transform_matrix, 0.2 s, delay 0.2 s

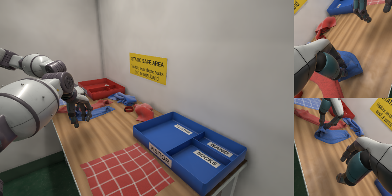R 513 -136 91, 0 0 -100, 75 66 0, 44, tips 21 26 153, 30 90 155, 6 90 154. L 538 98 65, -10 7 -99, -82 56 12, 0, tips 22 -46 154, 27 -66 155, 4 -62 155. Base. Camera 382 -884 477, 54 76 -36, 82 -57 1
right matrix: -0.661 0.750 -0.002 0.513 0.750 0.661 -0.001 -0.136 0.001 -0.002 -1.000 0.091; gripper: 0.044; thumb: 0.021 0.026 0.153; index: 0.030 0.090 0.155; middle: 0.006 0.090 0.154
left matrix: -0.566 -0.818 -0.101 0.538 -0.824 0.562 0.066 0.098 0.003 0.121 -0.993 0.065; gripper: 0.000; thumb: 0.022 -0.046 0.154; index: 0.027 -0.066 0.155; middle: 0.004 -0.062 0.155
base: 0.000 0.000 0.000

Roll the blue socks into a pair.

right matrix: -0.661 0.750 -0.002 0.513 0.750 0.661 0.000 -0.136 0.001 -0.001 -1.000 0.091; thumb: 0.022 0.025 0.153; index: 0.030 0.090 0.154
left matrix: -0.539 -0.822 -0.185 0.548 -0.842 0.528 0.112 0.090 0.005 0.216 -0.976 0.063; thumb: 0.026 -0.083 0.139; index: 0.029 -0.042 0.145; middle: 0.006 -0.051 0.149
